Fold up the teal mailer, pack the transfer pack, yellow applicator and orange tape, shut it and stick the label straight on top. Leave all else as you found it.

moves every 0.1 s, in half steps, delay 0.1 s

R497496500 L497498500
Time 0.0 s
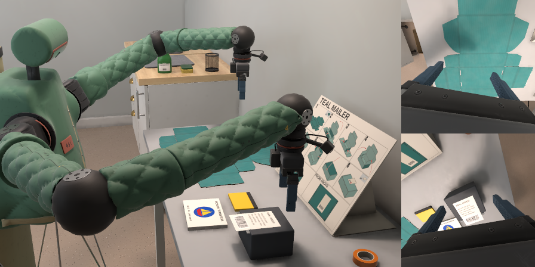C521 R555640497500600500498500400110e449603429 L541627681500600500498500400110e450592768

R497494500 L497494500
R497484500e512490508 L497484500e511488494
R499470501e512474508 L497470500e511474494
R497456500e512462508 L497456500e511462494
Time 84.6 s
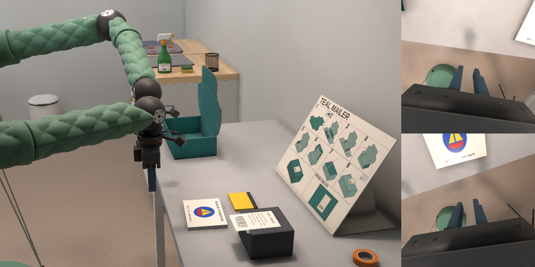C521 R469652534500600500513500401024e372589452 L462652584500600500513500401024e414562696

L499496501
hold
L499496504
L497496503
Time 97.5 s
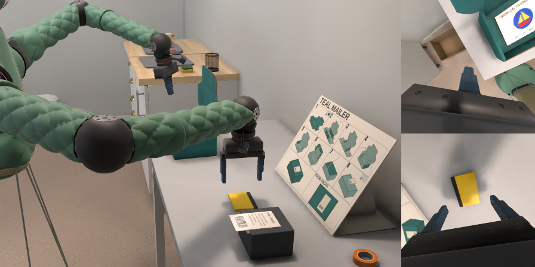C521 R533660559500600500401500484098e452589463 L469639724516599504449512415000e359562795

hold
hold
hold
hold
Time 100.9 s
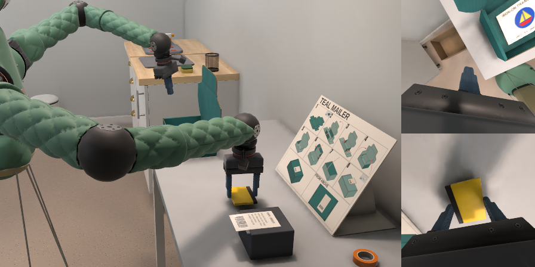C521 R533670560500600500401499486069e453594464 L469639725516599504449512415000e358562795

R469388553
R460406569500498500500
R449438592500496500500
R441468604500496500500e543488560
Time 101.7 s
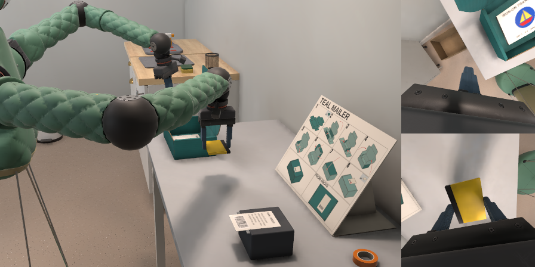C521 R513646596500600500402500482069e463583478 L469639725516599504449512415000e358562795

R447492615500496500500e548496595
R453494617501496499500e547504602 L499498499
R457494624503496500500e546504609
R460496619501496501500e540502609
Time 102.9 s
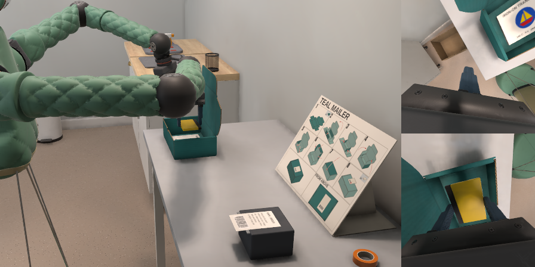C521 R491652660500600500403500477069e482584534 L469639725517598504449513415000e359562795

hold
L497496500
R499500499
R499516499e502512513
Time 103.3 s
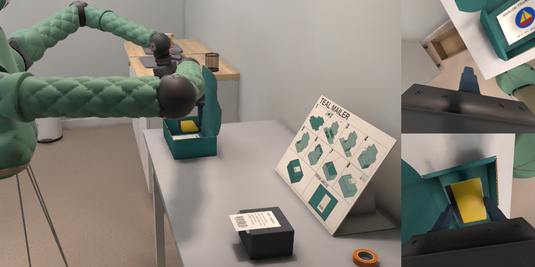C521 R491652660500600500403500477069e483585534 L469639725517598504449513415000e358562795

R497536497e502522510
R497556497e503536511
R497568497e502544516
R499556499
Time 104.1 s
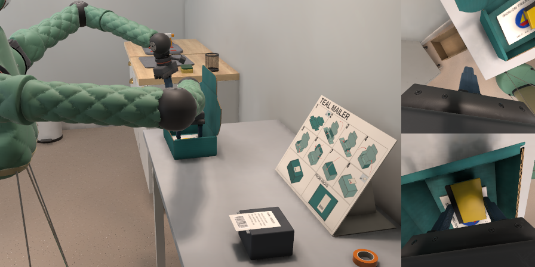C521 R491671660500600500403500477069e483594535 L469639725517598504449513415000e358562795

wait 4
R500498497
R498498496
R498496496
hold
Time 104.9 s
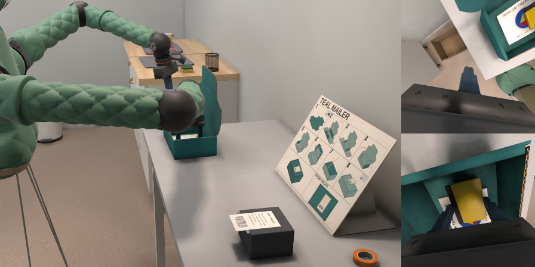C521 R490672660500600500403500477069e483595535 L469639725517598504449513415000e358562795

hold
hold
R499498499500500500517
hold
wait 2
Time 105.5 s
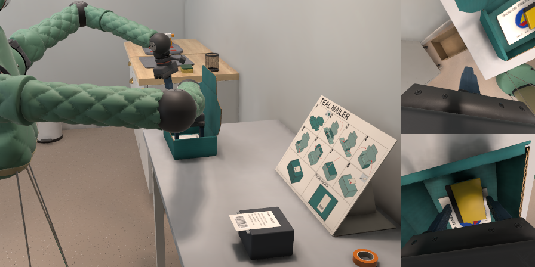C521 R491672660500600500403500477086e483595535 L469639725517598504449513415000e358562795

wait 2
R498490496
R498478496
R499450499
R499412499
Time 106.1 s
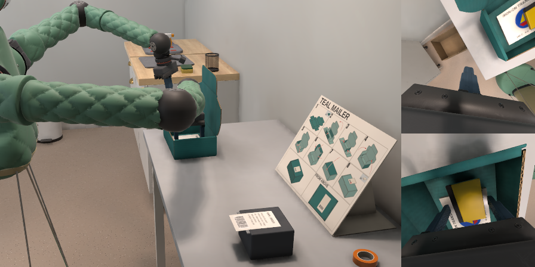C521 R491670659500600500403500477086e483594535 L469639725517598504449513415000e358562795

R503390491
R505394474
R513418449500498500500e493460463
R523450417499494499500
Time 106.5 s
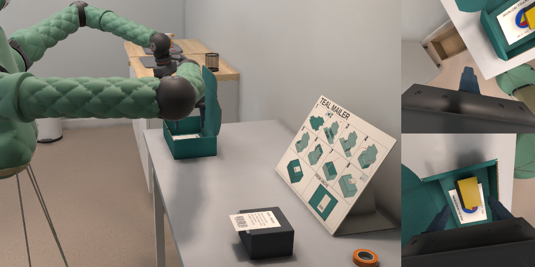C521 R491651658500600500403500477086e482584532 L469639725517598504449513415000e358562795

R529478396497490497500
R535494379494488495500
R539498372493486493500
R537500370490484493500e470496412
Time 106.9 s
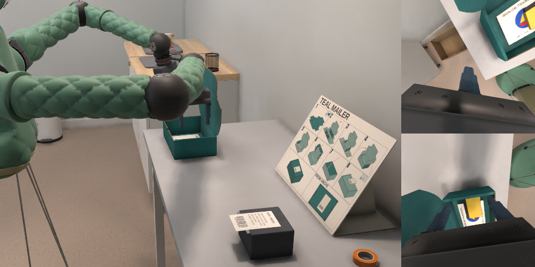C521 R497644637503600498404502471086e478580513 L469639725517598505449513415000e359562795

R541502371490482493500e466494410
R547500377491480492500
R559500382490478490500
R569500386488478489500
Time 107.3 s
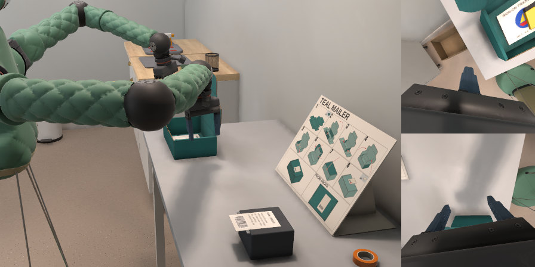C521 R507645610509599493409505458086e470578492 L469639725517598504449513415000e358562795

R577500392488478489500e472498449
R580500394488476489500e475500457
R580500397488476489500e476502461
R580500394488476489500e475506460
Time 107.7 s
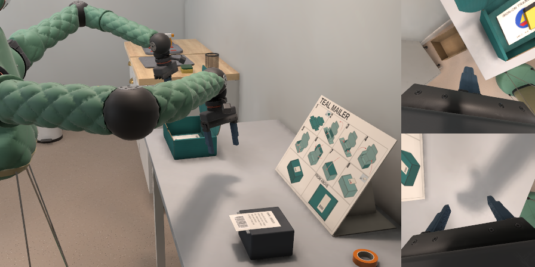C521 R523646587518597487419507442086e463578478 L469639725517598504449513415000e358562795

R583500391488476489500e476508464
R582498393490474488500e478508468
R580498397490476488500e479504472
R582500396488476489500e481508474
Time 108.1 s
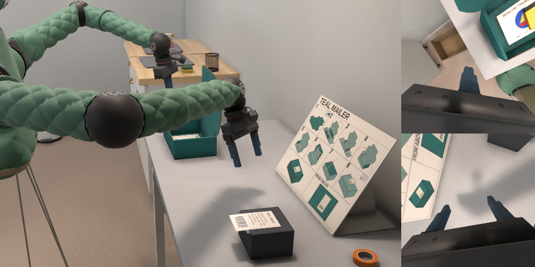C521 R541646564528594483431508428086e456578468 L469639725517598505449513415000e358562795

R582498398488476489500e485508481
R579500399490476488500e485510481
R579500399490478488500e488510486
R582498396490478488500
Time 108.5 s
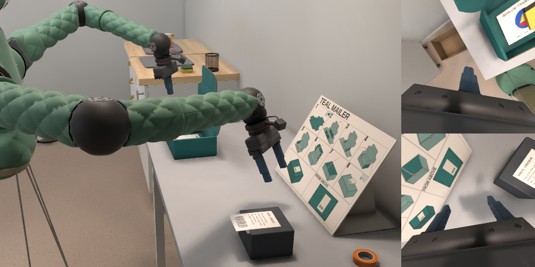C521 R558647542539590482446506416086e450579461 L469639725517598505449513415000e358562795

R580498400491480489500
R580496397491480492500
R579498401491482492500
R582500398493484490500e513510512
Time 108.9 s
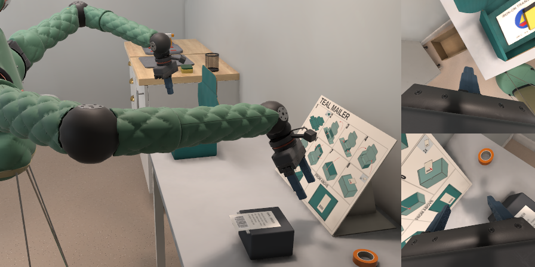C521 R576647520547586482460503409086e446581457 L469639725517598505449513415000e358563795

R578502403494486492500
R576504404494488492500
R572524409494492495500
R564550423
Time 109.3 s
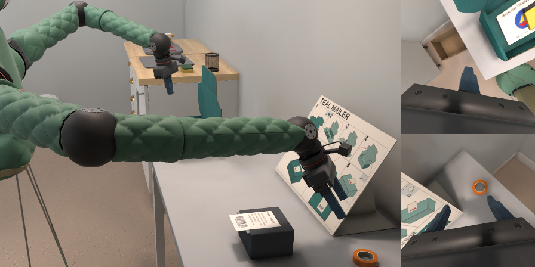C521 R593649498554583484470500405086e447583458 L469639725517598505449513415000e358562795

R552560439
R531550464501500499500
R516532483
R504510496
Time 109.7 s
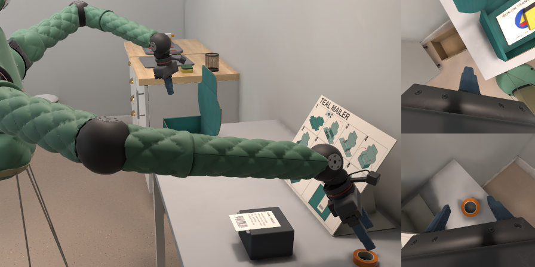C521 R605660484554582484472500404086e452590463 L469639725517598505449513415000e358562795

hold
hold
hold
hold
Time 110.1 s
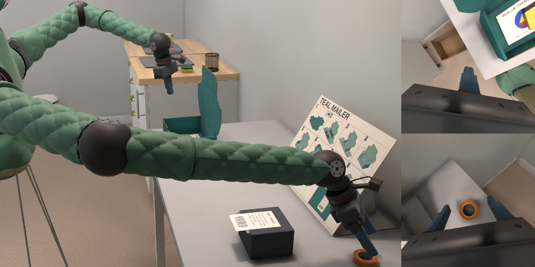C521 R605662483555582484472500404086e453591464 L469639725517598505449513415000e358562795

hold
R497496506
hold
R496494504
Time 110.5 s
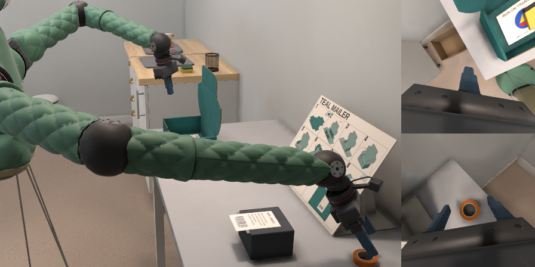C521 R606662483555582484472500404086e453591464 L469639725517598505449513415000e358562795

hold
hold
R495514506
R489532509
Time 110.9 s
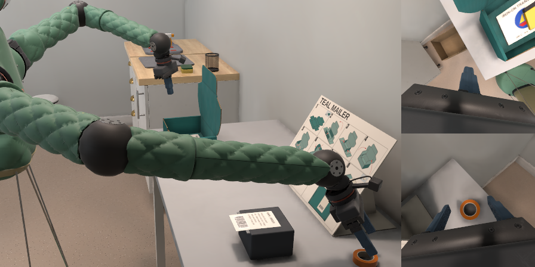C521 R605662484555582484472500404086e453591464 L469639725517598505449513415000e358562795

R489540509
R493540504e515516522
R496534504e518514525
R496524502e513518521
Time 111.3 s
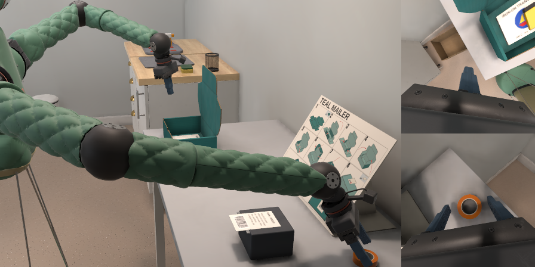C521 R604672485555582484472500404086e454593465 L469639725517598505449513415000e358562795

R496512502
hold
hold
hold
hold
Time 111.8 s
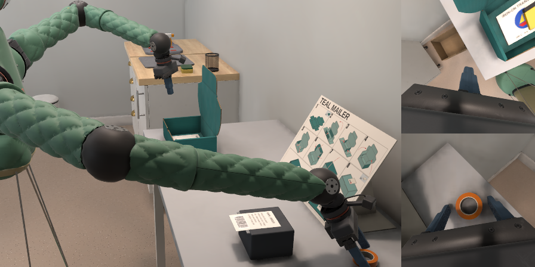C521 R604675485555582484472500404086e454595465 L469639725517598505449513415000e358562795

hold
R497494500
R496494499
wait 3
R499496501500500500463
hold
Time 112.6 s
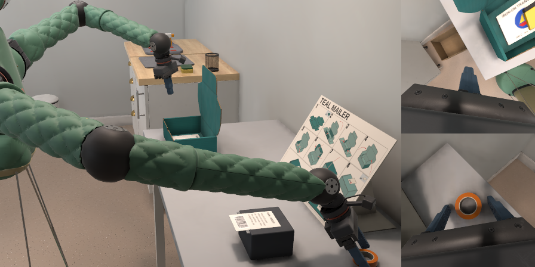C521 R604675485555582484472500404086e454595465 L469639725517598505449513415000e358562795

hold
R496494502
hold
hold
hold
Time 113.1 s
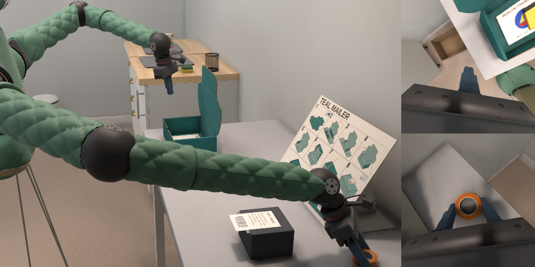C521 R604674485555582484472500404056e454595465 L469639725517598505449513415000e358562795

R499496501499500499490
hold
R496494502500500500500
hold
R497494500
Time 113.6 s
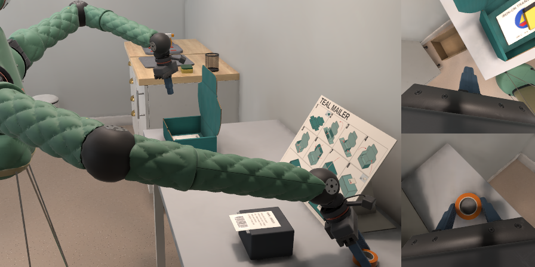C521 R604675485555582484472500404056e454595465 L469639725517598505449513415000e358562795

hold
hold
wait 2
R493476507
R486450515
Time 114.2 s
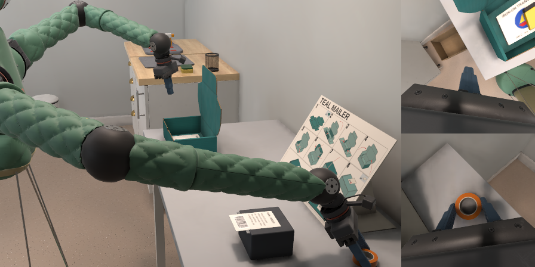C521 R604674485555582484472500404056e454595465 L469639725517598505449513415000e358562795

R480416525
R470394535
R458396551
R445412567
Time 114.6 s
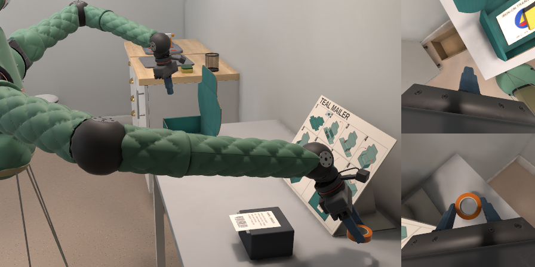C521 R599657491555582484472500404056e450589461 L469639725517598505449513415000e358562795

R433444583500496500500e487476488
R425474594500494500500e491484492
R420490600500494500500e496492496
R418496602501492501500e499498499
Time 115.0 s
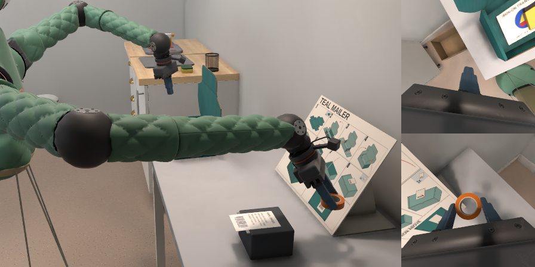C521 R585647509556581485474500403056e445582455 L469639725517598505449513415000e358562795

R417496603501492501500e503498503
R417496603500492503500
R418498602499490501500
R415500604500490500500
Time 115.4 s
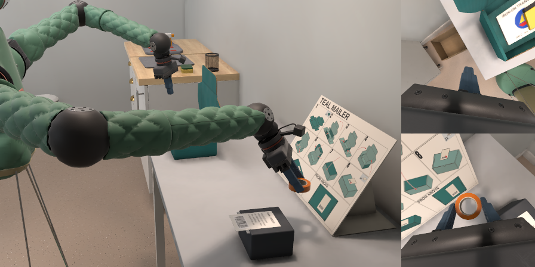C521 R568646530556582488480500402056e443581453 L469639725517598505449513415000e358562795

R415498602500490500500e518496519
R417496600501488501500e522494523
R418494602501488501500e525494526
R418494602500488500500
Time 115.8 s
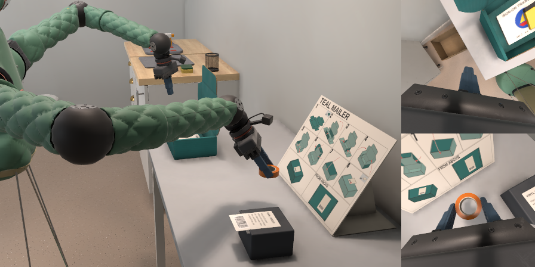C521 R550646552557582493488500401056e444580455 L469639725517598505449513415000e358563795

R418498602500488500500
R420496600500488500500
R417496603501488501500e541494550
R417496600501488501500
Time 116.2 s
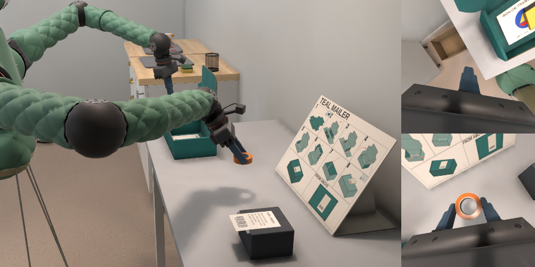C521 R533646573558582498496500400056e449579460 L469639725517598505449513415000e358562795

R418494602500488500500
R420496600500488500500
R420496603500488500500e550492572
R425496603500488500500
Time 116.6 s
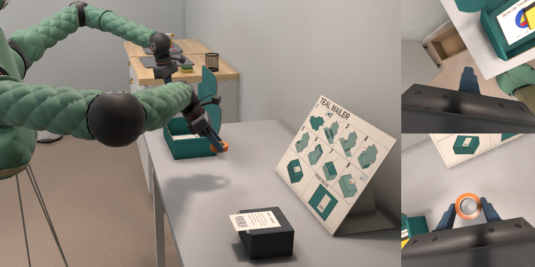C521 R516645595558582503505500400056e457578471 L469639725517598505449513415000e358562795

R433494610500488500500
R445494613501490501500
R457496619501490501500e554494612
R463496621500490500500e552496620
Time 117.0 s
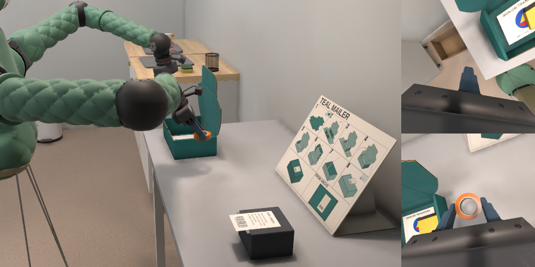C521 R503645619557582507513500401056e468576489 L469639725517598505449513415000e358562795

R463494624500490500500e548502624
R467496620500492500500e539506625
R465496621500492500500e533502625
R464494623501492499500
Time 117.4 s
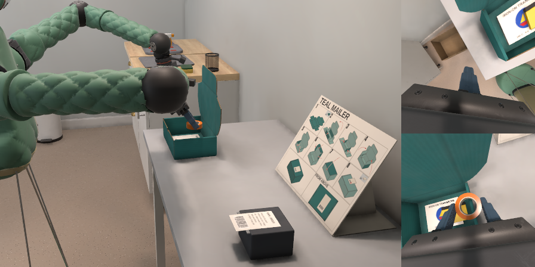C521 R496645646556582510519499402056e478575514 L469639725517598505449513415000e358562795

R467492620501494499500
R467496620
R475506611501498501500
R487518595
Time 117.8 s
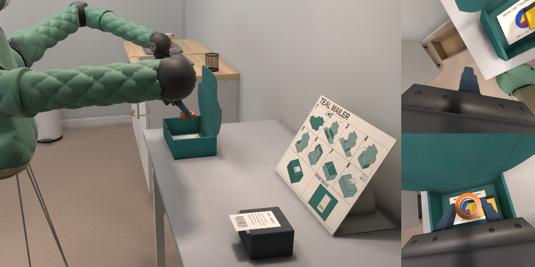C521 R489644673556582512523499403056e482575541 L469639725517598505449513415000e358562795

R502526562501498499500
R512528531
R512516508
R506504500
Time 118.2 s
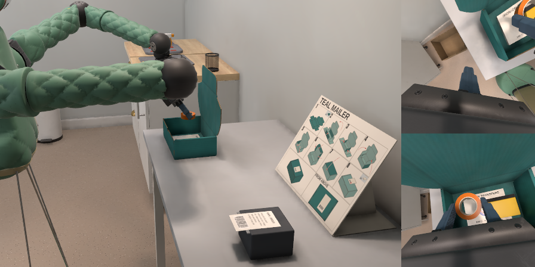C521 R491650685556582513523499403056e483579556 L469639725517598504449513415000e359562795

hold
hold
hold
hold
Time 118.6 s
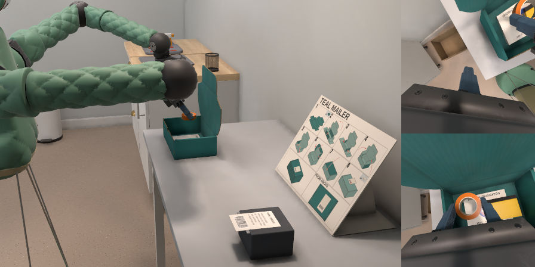C521 R491651685556582513524500403056e483579556 L469639725517598505449513415000e359562795

R498498496
R498498493
hold
hold
R499496499
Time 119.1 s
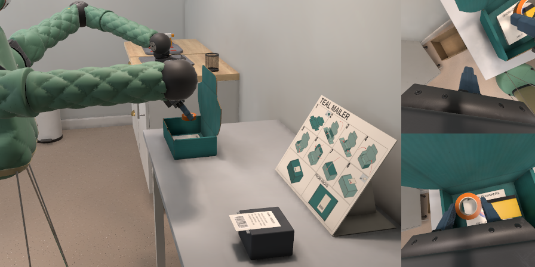C521 R491651685556582513524500403056e483579556 L469639725517598505449513415000e359562795

hold
R499506499
R499524499
R498544496
R500562497
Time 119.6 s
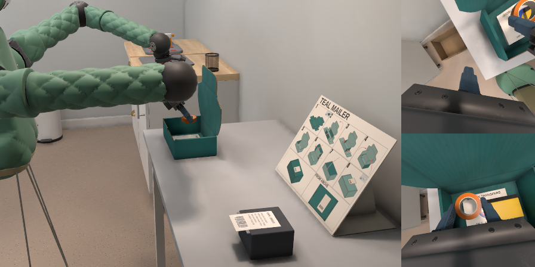C521 R491655685556582513524500403056e483581556 L469639725517598504449513415000e359562795

R500562497
R499552499
R500532497
R497526497
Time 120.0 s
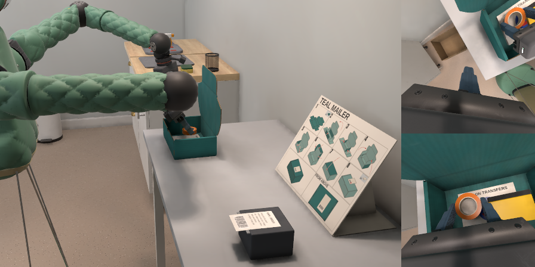C521 R491667685556582513524500403056e483588558 L469639725517598504449513415000e359562795

R497516497
R497508497
R499498499500502500500
R499496499
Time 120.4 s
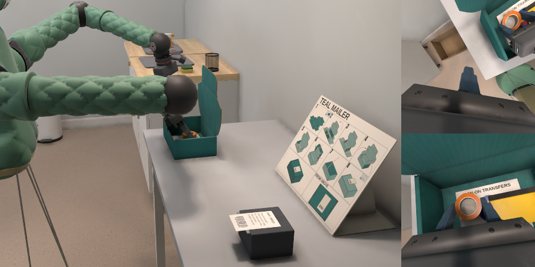C521 R491671685556582513523500403056e483591558 L469639725517598504449513415000e359562795

hold
R499496499501500501516
hold
hold
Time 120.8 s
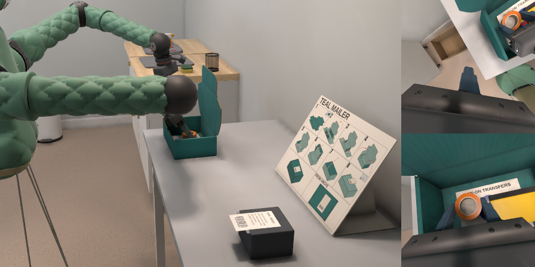C521 R491671685556582513523500403056e483591558 L469639725517598504449513415000e359562795

R498498496
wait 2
R499496499
hold
R499494499
R497486497
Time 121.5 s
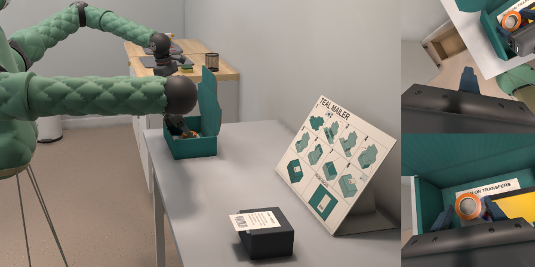C521 R491671685556582513523500403072e483591558 L469639725517598504449513415000e359562795

R493466496
R487434496
R483408495
R481394493
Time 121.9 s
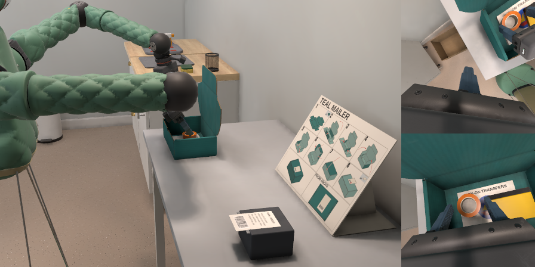C521 R490664684556582513523500403072e483587557 L469639725517598504449513415000e359562795

R486406495
R496442496
R507478501
R519506504
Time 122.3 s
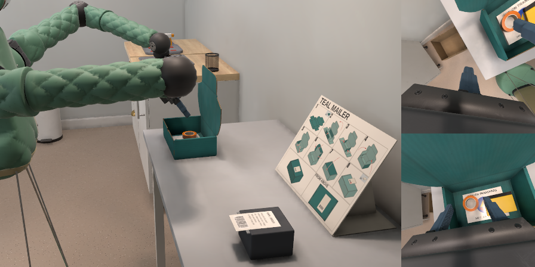C521 R487646684556582513523500403072e483577555 L469639725517598505449513415000e359562795

R521516504
R511510500
hold
R497496497
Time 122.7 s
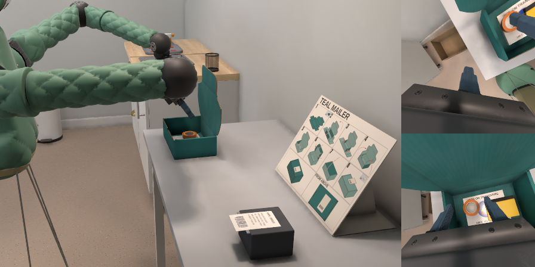C521 R491648685555582513523500403072e483578556 L469639725517598504449512415000e359562795

hold
B498501500
B490506500
B478513500
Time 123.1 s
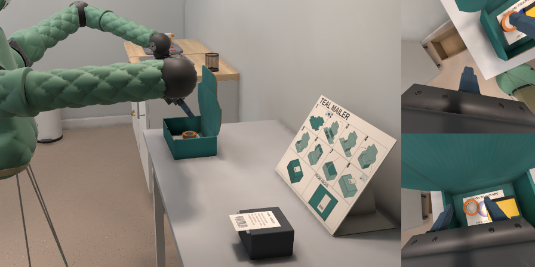C521 R491648685555582513523500403072e483578556 L469639725517598505449513415000e358562795

B466519499
B457524499
B449529499
B446530499
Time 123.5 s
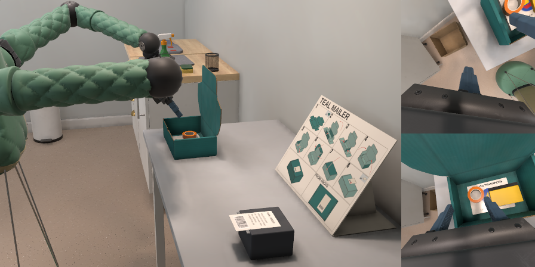C521 R476648689555582513523500403072e468577560 L454639729517598504449512415000e343562800

B448529500
R507502496500500500500 B452527500
B458524500
B469517500
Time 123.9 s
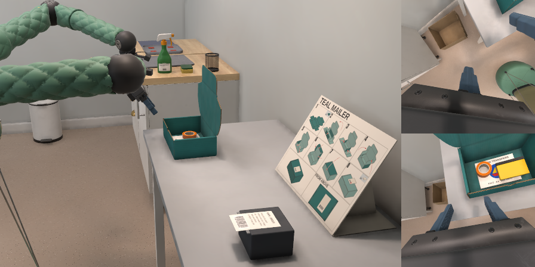C521 R452648696556582513522500403072e443578567 L430639736517598504449513415000e320562806

B481511500
hold
hold
R500500497
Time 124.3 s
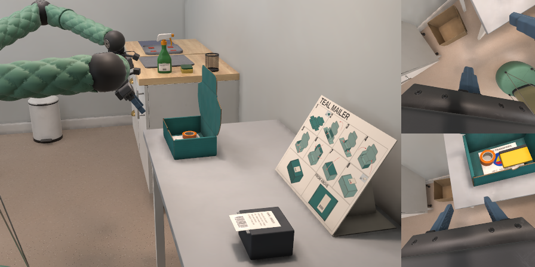C521 R442648699556582513522500403072e433578569 L420639739517598504449513415000e312562809

hold
hold
hold
hold
